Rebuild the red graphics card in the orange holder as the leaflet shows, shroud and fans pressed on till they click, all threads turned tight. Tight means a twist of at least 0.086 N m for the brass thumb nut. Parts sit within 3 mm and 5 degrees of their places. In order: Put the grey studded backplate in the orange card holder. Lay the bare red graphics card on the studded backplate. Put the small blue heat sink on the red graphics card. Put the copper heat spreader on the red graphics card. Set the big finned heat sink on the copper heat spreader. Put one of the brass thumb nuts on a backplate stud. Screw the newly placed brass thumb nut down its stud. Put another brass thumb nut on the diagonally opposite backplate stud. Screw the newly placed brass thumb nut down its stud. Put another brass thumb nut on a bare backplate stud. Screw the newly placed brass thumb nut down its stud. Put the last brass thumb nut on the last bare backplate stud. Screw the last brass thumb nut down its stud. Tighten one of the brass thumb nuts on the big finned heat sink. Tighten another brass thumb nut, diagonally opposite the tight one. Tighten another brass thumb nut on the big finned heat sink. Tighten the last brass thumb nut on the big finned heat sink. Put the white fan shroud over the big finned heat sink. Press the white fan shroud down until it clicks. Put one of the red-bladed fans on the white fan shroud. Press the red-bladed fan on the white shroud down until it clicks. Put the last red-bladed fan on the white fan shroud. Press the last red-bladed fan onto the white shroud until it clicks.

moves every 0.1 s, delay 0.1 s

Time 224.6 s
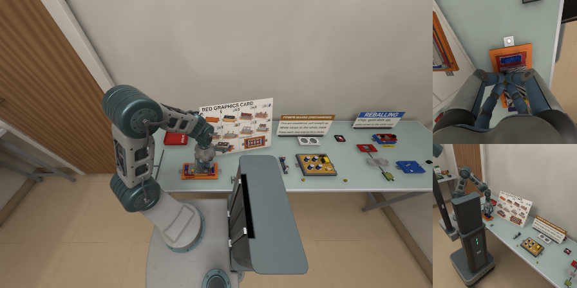C552 R484672351500600500419500442011t500487657i514500657m500516657r485500656e452554315 E410552

R500501500500537500500i492501496r507501497
R500501500500550500500t500504498i492501496r506501497
R500501500500558500500i492501497m501493497r506501497
R500501500500561500500i492501496m501493497r506501497
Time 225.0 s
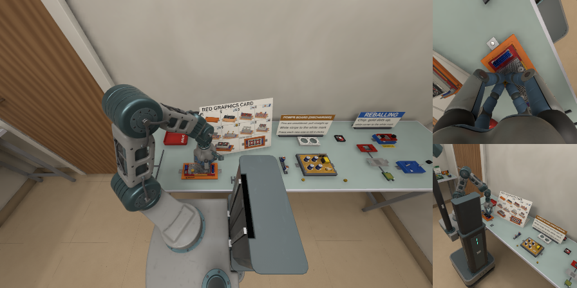C552 R484673351500600500400500496010t500487657i514500657m500516657r486500656e452554315 E410552

R500501500500562500500i492501496m501493497r506501497
R500501500500562500500i492501496m501493497r506501497
R500501501500561501500i492501496m501493497r506501497
R500501501500561501500i492501496m501493497r506501497
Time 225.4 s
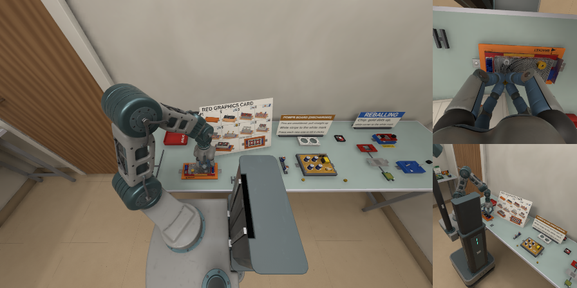C552 R484673351500600500433500574010t500487657i514500657m500516657r486500656e452554315 E410552

R500501501500562500500i492501496m501493497r506501497
R500501501500562500500i492501496m501493497r506501497
R500501501500561500500i492501496m501493497r506501497
R501501501500561500500i492501496m501493497r506501497
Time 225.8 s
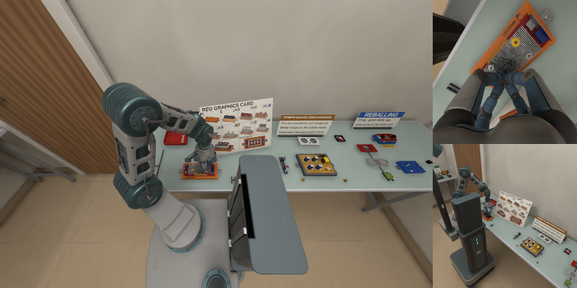C552 R484673351500600500515500599010t500487657i514500657m500515657r486500656e452554315 E410552

R501501501500562500500i492501496m501493497r506501497
R501501501500562500500i492501496m501493497r506501497
R501501501500562500500i492501496m501493497r506501497
R501500500500562500500
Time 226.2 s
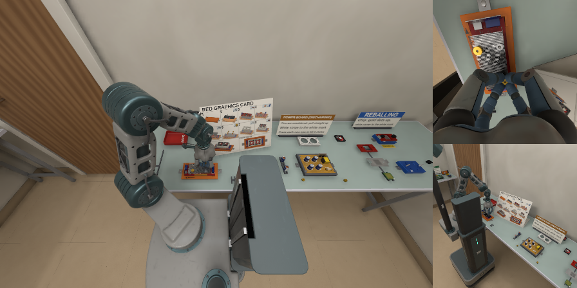C552 R484673351500600500585500552010t500487657i514500657m500515657r485500656e452553315 E410552

R501500500500561500500
R501501500500561500500
R501501500500562500500
R501501500500562500500
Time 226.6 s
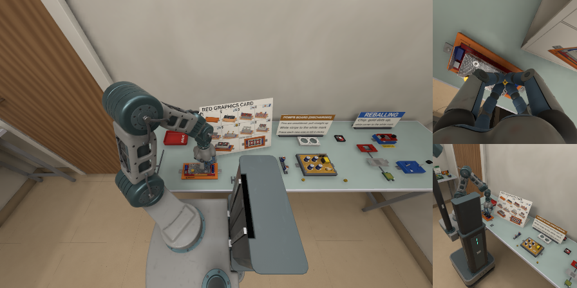C552 R484673351500600500595500468010t500487657i514500657m500515657r485500656e452553316 E410552

R501501500500562500500
R501501500500562500500
R501501499500561500500
R501500499500561500500
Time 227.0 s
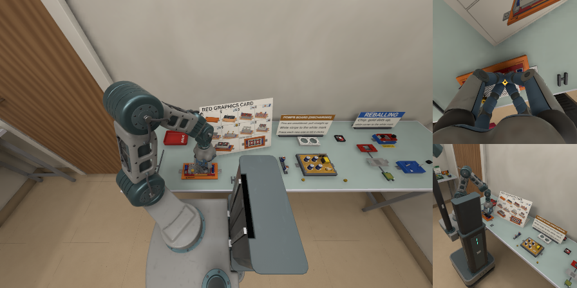C552 R484673351500600500535500406010t500487657i514500657m500515657r485500656e452553316 E410552

R501500499500562500500
R501501500500558500500
R500501500500537500500
hold
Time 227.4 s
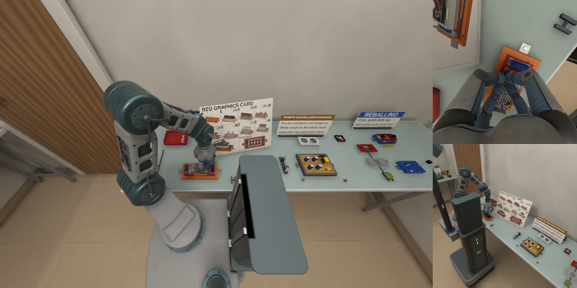C552 R484673351500600500455500411010t500487657i514500657m500515657r485500656e452553316 E410552

hold
hold
R500501500500490500500t500502499i496500498m501497498r503500499
R500500499500478500500t500501500i501500500m500501500r501500500
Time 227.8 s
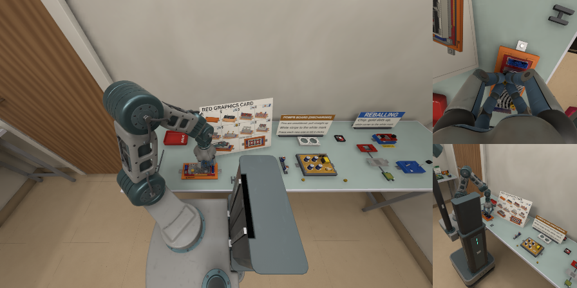C552 R484673351500600500451500413010t500487657i514500657m500515657r485500656e452553316 E410552

R500499499500462500500t500498500i502500500m500502500r498500500
R500499499500449500500t500496500i503500500m500503500r497500500
R500499500500442500500
R499499500500440500500i502500500m500501500
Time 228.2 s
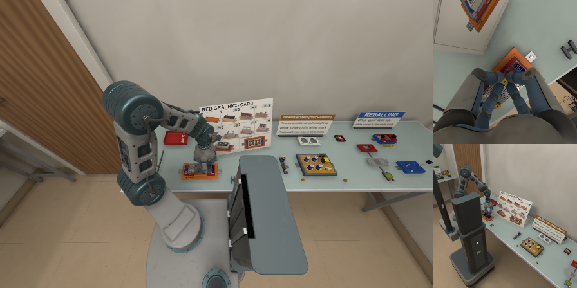C552 R484672351500600500508500400015t500484657i516500657m500518657r483500657e452553316 E410552

R499499500500439500500t500498500
R500500500500439500500i502500500
R501500500500439500500
R501500500501439500500
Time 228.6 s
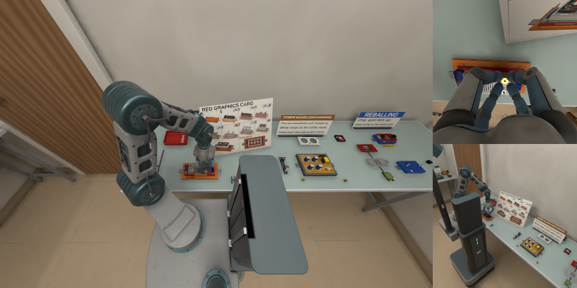C552 R484672351500600500581500442018t500482657i518500657m500519657r482500657e452553316 E410552

R500500500501439500500
R500500500500439500500
R500500501500439500500
R500500501500439500500
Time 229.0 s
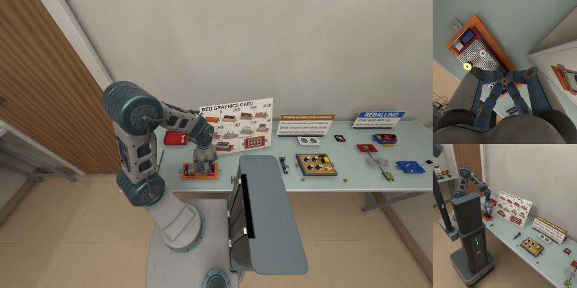C552 R484672351500600500597500526019t500481657i519500657m500519657r482500657e452553315 E410552

R500500500500439500500e498503497
R500500499500439500500
R499500499500439500500
R500500500500439500500
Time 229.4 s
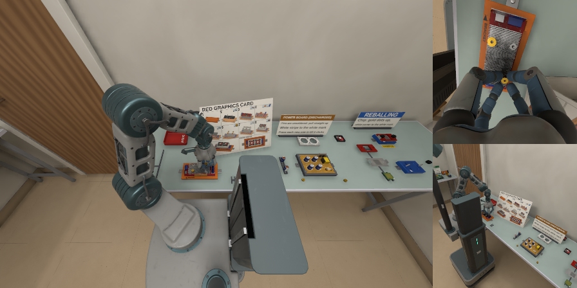C552 R484672351499600500542500591019t500481657i519500657m500519657r482500657e452554315 E410552

R500500501500439500500
R500500500501439500500
R500500500501439500500
R500500500500439499500
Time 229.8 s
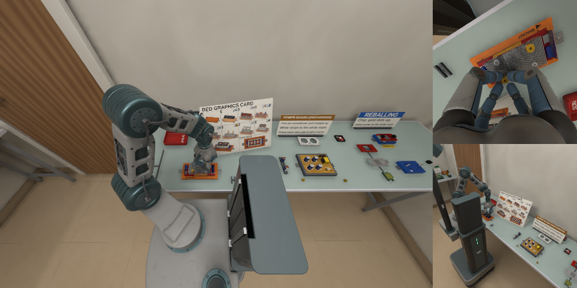C552 R484672351499600500456499590019t500481657i519500657m500519657r482500657e452554315 E410552

R500500500500439499500
R500500500500440500500
R500500500500440500500
R500501500500439500500
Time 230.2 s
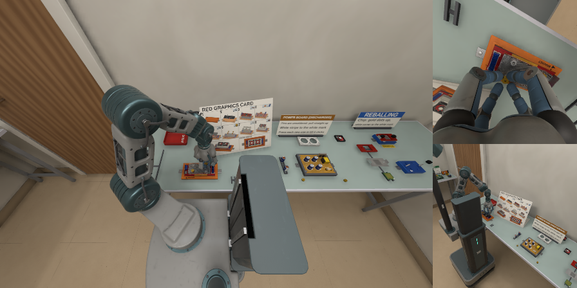C552 R484672351499600500403499524019t500481657i519500657m500519657r482500657e451554314 E410552

R500502500501439500500
R500501500501443500500
R500500500500463500500
hold
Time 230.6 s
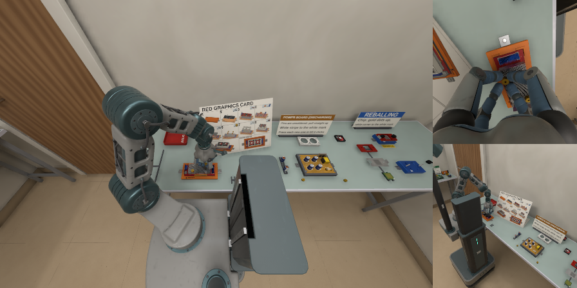C552 R484673351499600500416500445019t500481657i519500657m500519657r482500657e452555314 E410552

hold
hold
Rt500504500i496500500m500496500r503500500
R500500500500502500500
R500500500500504500500t500502499i498500499m500498499r502500499
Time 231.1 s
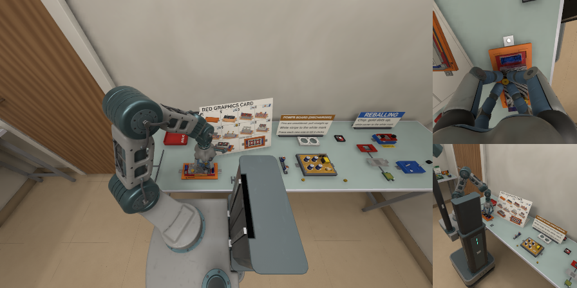C552 R484673351499600500419499441017t500482657i518500657m500518657r482500657e452555314 E410552

R500500500500507500500t500503498i494500497m500494497r505500497
R500500500500519500500t500502499i496500498m500496498r503500499
R500500500500534500500
R500500500500547499500
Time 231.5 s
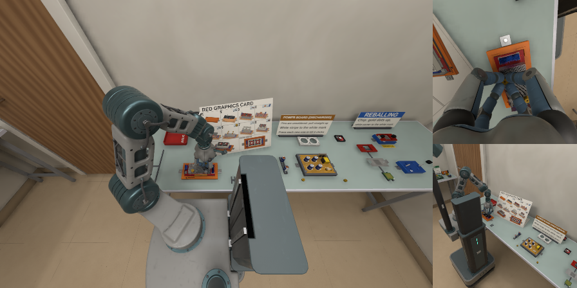C552 R484673351499600500412499453012t500485656i515500656m500516656r485500656e452555314 E410552

R500500500500554500500
R500500500500558500500t500502499i496500498m500496498r503500498
R500500500500559500500i495500498r504500498
R500500500500559500500m500495498
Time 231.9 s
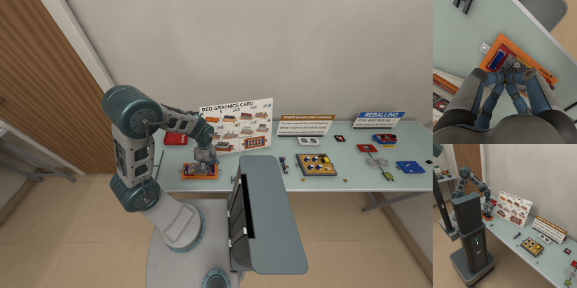C552 R484673351500600500403500525011t500485657i515500657m500515656r486500656e452554314 E410552

R500500500500559500500t500503498i494500497r504500498
R500500501500559501500m500495498
R500500501500559501500
R500500500500559500500
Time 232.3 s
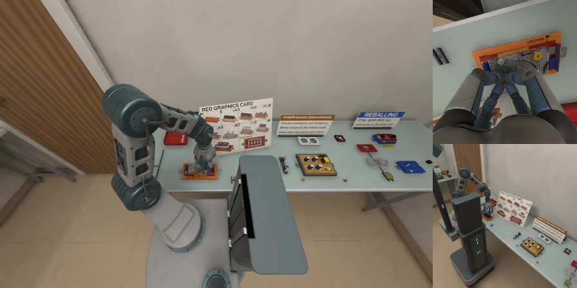C552 R484673351500600500455500589010t500486656i515500656m500515656r486500656e452554315 E410552

R500500500500558500500i495500498
R500500500500558500500
R501500500500559501500
R501500500500559501500
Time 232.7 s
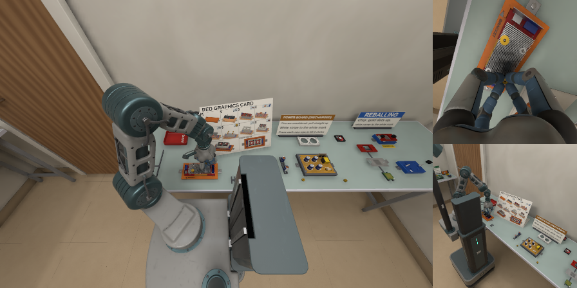C552 R484673351500600500536500593010t500486656i515500656m500515656r486500656e452554315 E410552

R500500501500559500500
R500500501499559500500
R500500500500559500500
R501500500500559500500
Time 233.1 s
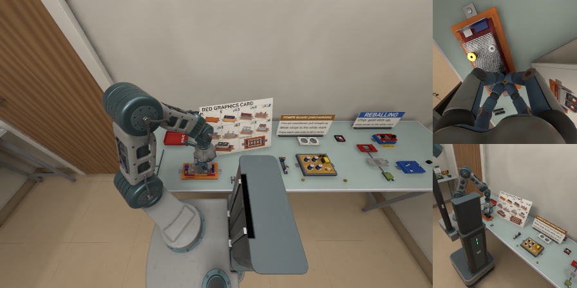C552 R484673351500600500594500534010t500486656i514500656m500515656r486500656e452553316 E410552

R501500500500559500500
R501500500500559500500
R500500500500559500500
R500500500500559500500
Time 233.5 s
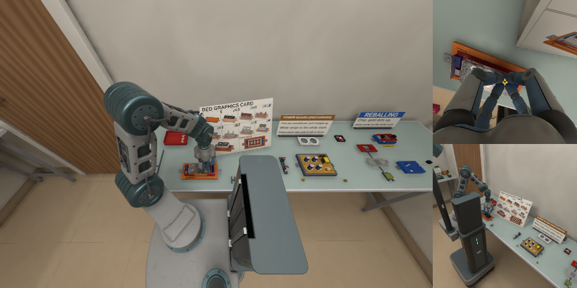C552 R484673351500600500588500452010t500486656i514500656m500514656r486500656e452553316 E410552

R500500500500559500500t500502499r505500497
R500500500500559500500
R500500500500559500500
R501500500500558500500
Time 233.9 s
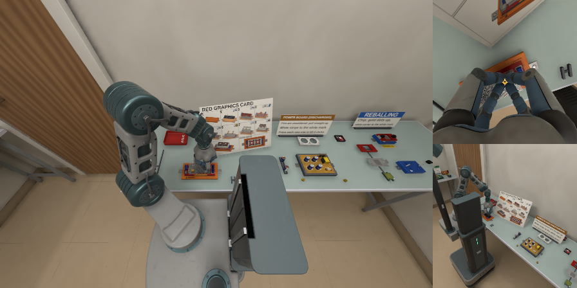C552 R484673351500600500522500402010t500486656i514500656m500515656r486500656e452553316 E410552

R501500500500554500500i496499498r505499498
R500500500500535500500i496499498r505499498
R500500500500514500500i496499498r505499498
Ri496499498r505499498
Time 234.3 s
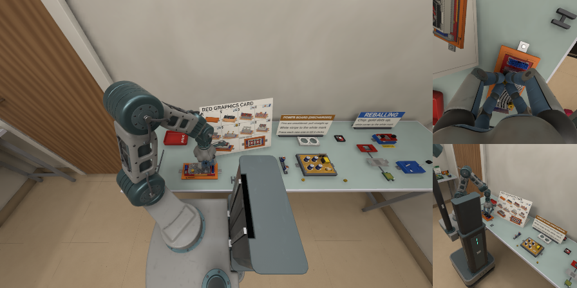C552 R484673351500600500452500412010t500486656i514500656m500515656r486500656e452553316 E410552

Rt500501500i498499499m500498499r503499499
Ri498499499r503499499
R500500500500495500500t500501500i499500499m500499499r502500499
R500500500500486500500t500500499i499500500m500499500r501500500
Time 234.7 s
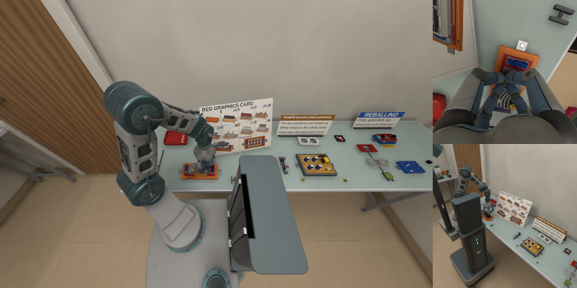C552 R484673351500600500451500413011t500486656i515500656m500515657r486500656e452553316 E410552

R500500500500471500500t500499500i501500500m500501500r499500500
R500498500500456500500
R500498500500445500500t500499500
R500499500500441500500
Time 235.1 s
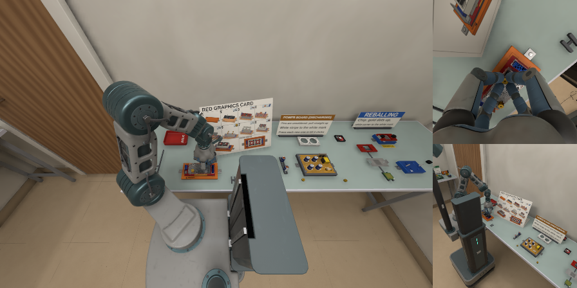C552 R484672351500600500497500400013t500485656i516500657m500516657r484500656e452553316 E410552

R500500500500440500500
R500500500500439500500t500498500i502500500m500502500r498500500
R500500500501439500500t500498501i503500501r497500501
R500500500501439500500t500498501m500502501
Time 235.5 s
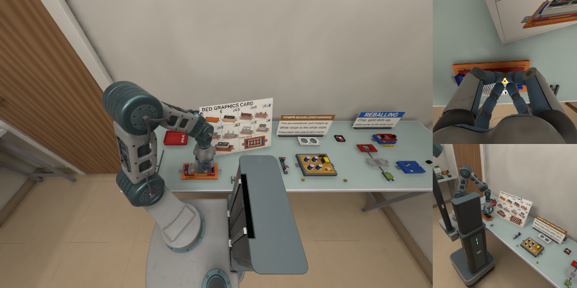C552 R484672351500600500575500434015t500483656i516500656m500517657r484500656e452553316 E410552

R500500500500439500500t500498501r498500501
R500500500500439500500
R500500500500439500500
R501500500500439500500i501500500
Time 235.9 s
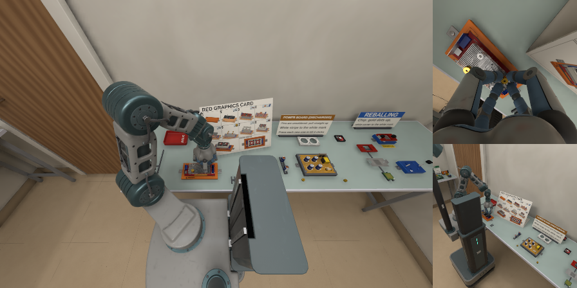C552 R484672351500600500599500515019t500481657i518500657m500519658r482500657e452553315 E410552

R500500500500439500500
R500500500500439500500
R500500499500439500500e498503497
R500500500500439500500
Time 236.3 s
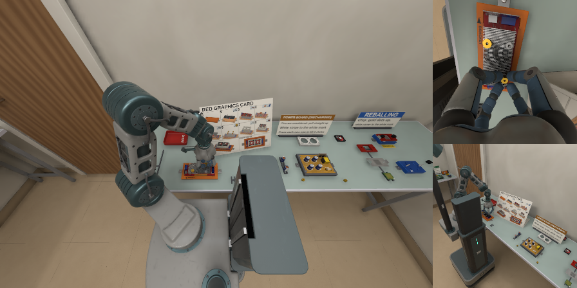C552 R484672351500600500551500586019t500481657i519500657m500519658r482500657e452553315 E410552

R500499500501439500500
R500500500500440500500
R500500500500440500500
R499500500500439500500
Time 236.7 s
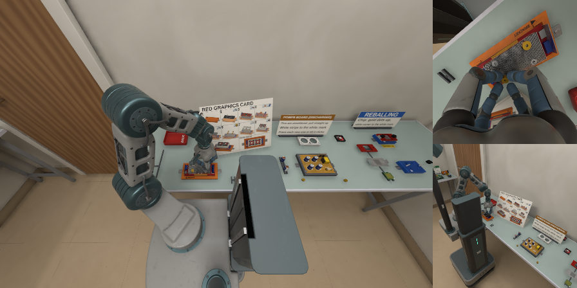C552 R484672351499600500467500594019t500481657i519500657m500519658r482500657e452554315 E410552

R500500500501439500500
R500500500501439499500
R500500500500439499500
R500501500500439500500
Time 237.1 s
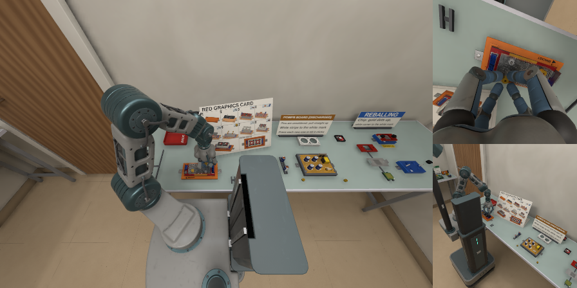C552 R484672351500600500406500534019t500481657i519500657m500519658r482500657e451554314 E410552

R500501500500439500500
R500501500500439500500
R500501500500452500500
R500501500500476500500
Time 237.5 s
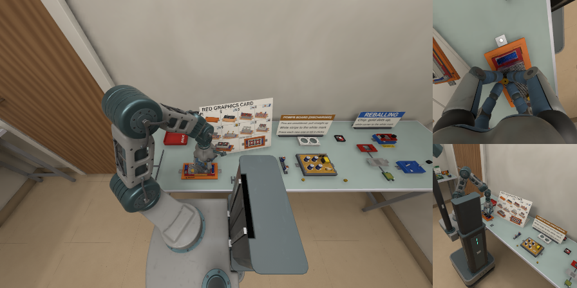C552 R484672351499600500413499451019t500481657i519500657m500519658r482500657e452554314 E410552

hold
hold
hold
Rt500504500i496500500m500496500r504500500
R500500500501502500500
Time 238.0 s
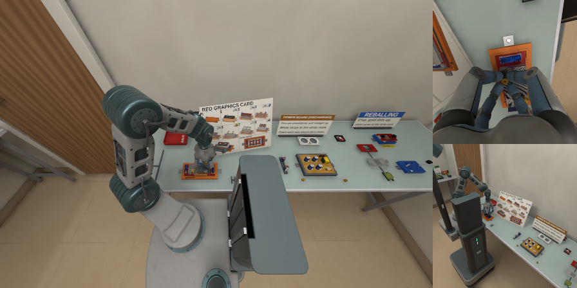C552 R484673351500600500419499441019t500481657i519500657m500519658r482500657e452555314 E410552

R500500500501504500500t500501500i498500499m500497499r502500499
R500500500500507500500t500503498i494500497m500493496r506500497
R500500500499519500500i493500497m500492496r507500497
R500500500500533500500i494500498m500493497r505500498
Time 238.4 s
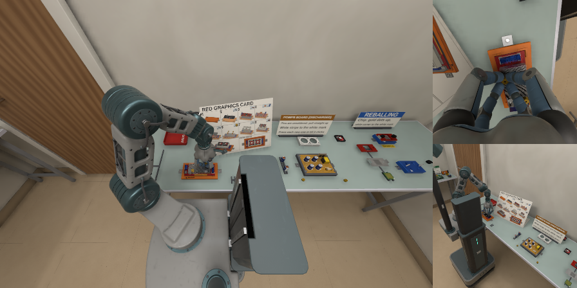C552 R484673351500600500416500446013t500484657i516500657m500516657r485500657e452555314 E410552

R501499500500547500500r505500498
R501499500500555500500i494500497r506500497
R500500500499558500500t500502499m500493497
R500500500500558500500
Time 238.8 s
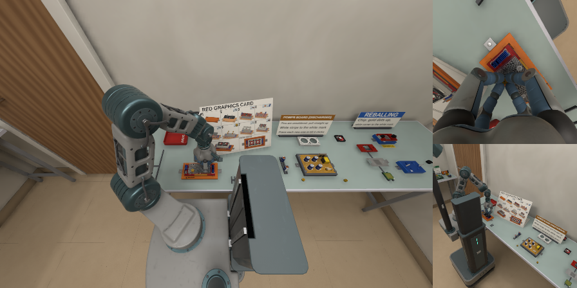C552 R484673351500600500400500504011t500485656i515500657m500515657r486500657e452554314 E410552

R501500500500559500500
R501500500500559500500
R501500500500559500500
R500500500500559500500
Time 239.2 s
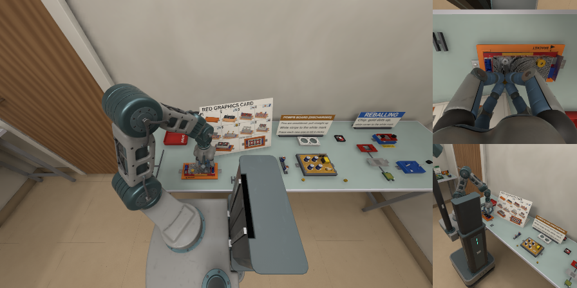C552 R484673351500600500437500577010t500486656i514500656m500514657r486500656e452554315 E410552

R500500500500559500500
R501500500500559501500
R501500500500559501500
R500500500500559500500
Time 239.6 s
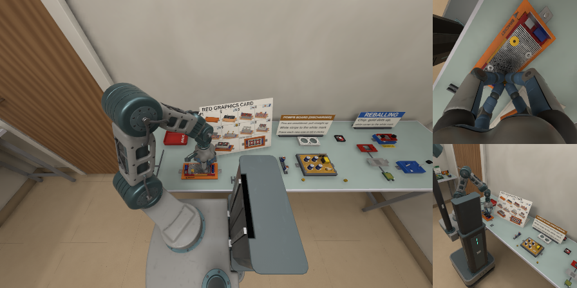C552 R484673351500600500516500599010t500485656i514500656m500514657r486500656e452554315 E410552

R500500500500559500500m500494497
R500500500500559500500t500502500
R500500500500558501500
R500500500500558500500
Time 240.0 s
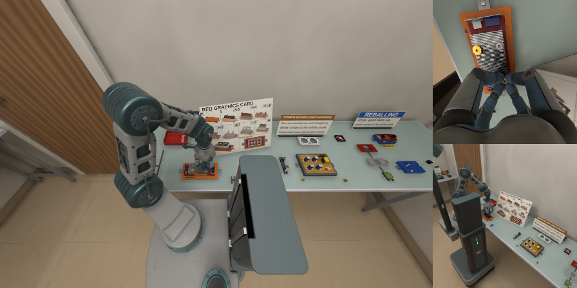C552 R484673351500600500585500553010t500485656i514500656m500514657r486500656e452553315 E410552

R500500500500559500500t500502499i495500498
R500500500500559500500
R500500500500559501500
R500500500500559500500
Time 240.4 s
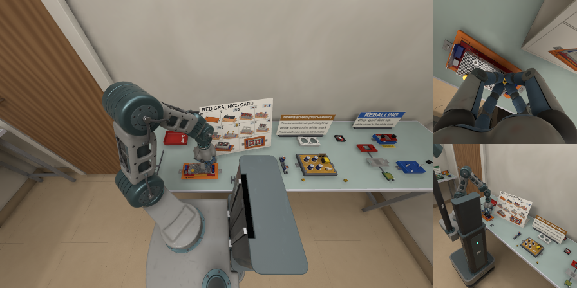C552 R484673351500600500596500471010t500485656i514500656m500514657r486500656e452553316 E410552

R500500500500559500500
R500500500500559500500
R500500500500559500500
R500500500500559500500
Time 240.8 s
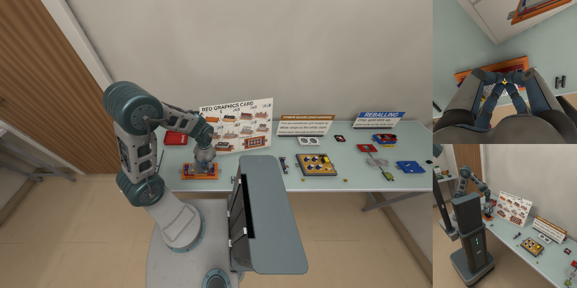C552 R484673351500600500542500409010t500485656i514500656m500514657r486500656e452553316 E410552

R500500500500558500500
R500500501500555500500
R500500501500535500500m499495497
R501500500500514500500m499495497
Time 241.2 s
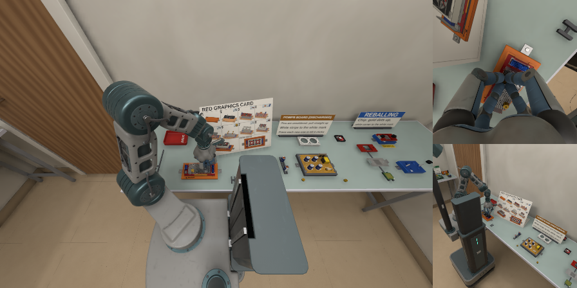C552 R484673351500600500461500408010t500485656i514500656m500514657r486500656e452553316 E410552

Rm499495497
Ri496499498m499495498
Ri496499498m499495498
R500500501500494500500t500501500i498500499m500498499r503500499
